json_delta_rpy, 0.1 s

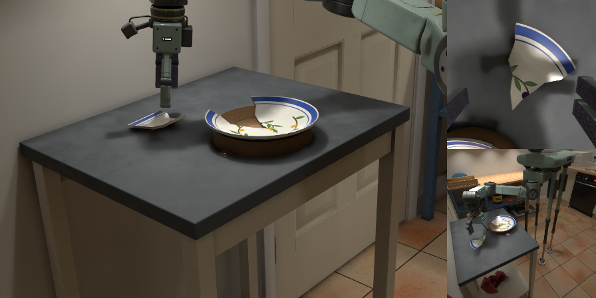R 795 -15 68, 8 6 -99, 44 -90 -2, 111. Base. Camera 190 1085 496, 37 -84 -40, -92 -39 -5

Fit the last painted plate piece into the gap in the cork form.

{"arm": {"position": {"x": 10.3, "y": -2.5, "z": -4.2}, "rotation": {"roll": -0.9, "pitch": 1.2, "yaw": 1.6}, "grip": 0.96}}
